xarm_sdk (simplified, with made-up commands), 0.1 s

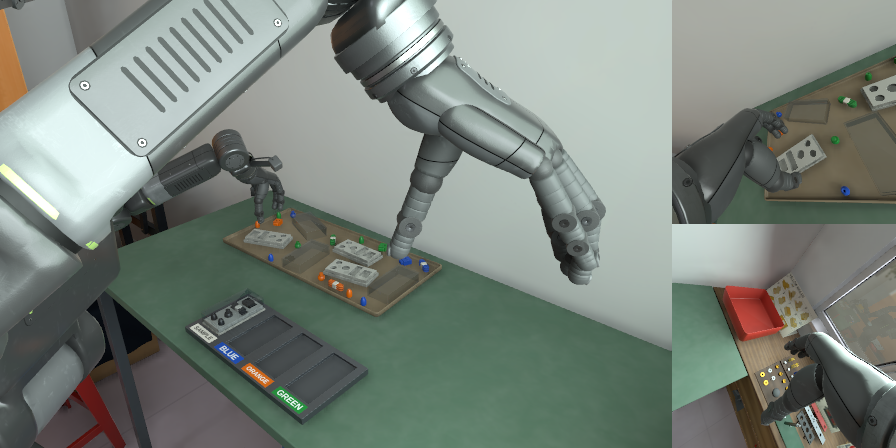R 579 -179 473, 0 0 -100, 100 0 0, 96, tips 15 -12 123, 21 106 124, 4 106 125, -13 107 122, -28 104 102. L 173 642 99, 1 1 -100, -27 -96 -1, 65, tips 15 -7 124, 23 -86 125, 6 -86 125, -10 -40 66, -21 -39 59. Base. Camera 529 -522 661, -14 88 -45, 99 14 -3
right.set_servo_cartesian([578.8, -178.8, 472.8, -179.9, 0.2, 90.1])
right.set_gripper_position(850)
right.move_thumb(14.9, -12.0, 123.1)
right.move_index(21.1, 105.6, 124.2)
right.move_middle(3.9, 106.3, 125.3)
right.move_ring(-12.5, 106.7, 121.6)
right.move_little(-28.1, 104.4, 102.2)
left.set_servo_cartesian([173.1, 642.2, 99.1, -179.2, -0.3, -15.8])
left.set_gripper_position(573)
left.move_thumb(14.8, -6.7, 124.0)
left.move_index(23.3, -86.2, 125.4)
left.move_middle(6.2, -86.5, 125.4)
left.move_ring(-9.6, -39.7, 65.9)
left.move_little(-21.3, -39.2, 59.2)
base.move(0.0, 0.0, 0.0)

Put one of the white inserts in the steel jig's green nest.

right.set_servo_cartesian([578.6, -178.7, 472.9, -179.8, 0.2, 90.1])
left.set_servo_cartesian([158.3, 657.3, 67.7, -179.0, -0.3, -13.3])
left.move_thumb(14.9, -7.0, 123.9)
left.move_index(23.3, -86.4, 125.4)
left.move_ring(-9.6, -39.6, 65.3)
left.move_little(-21.1, -39.2, 59.3)
base.move(-0.2, 0.0, 0.0)
